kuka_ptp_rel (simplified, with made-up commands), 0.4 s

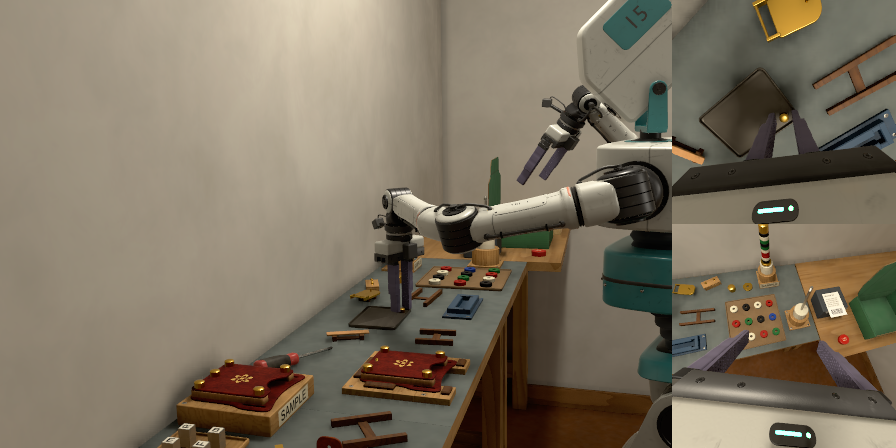R joints 76 64 -34 122 -102 111 49, 462 -330 1132, 57 -3 -82, -6 -100 0, 128. L joints 75 22 -70 62 -109 96 26, 588 176 862, 0 0 -100, -18 -98 0, 29. Torso joints 340. Base. Camera -331 1575 1338, 61 -77 -16, -79 -62 -4

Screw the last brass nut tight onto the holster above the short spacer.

L: PTP_REL {A1 -0.04, A2 -0.03, A3 0.01, A4 -0.05, A5 -0.02, A6 -0.01, A7 0.31}
L: GRIP(7.4)
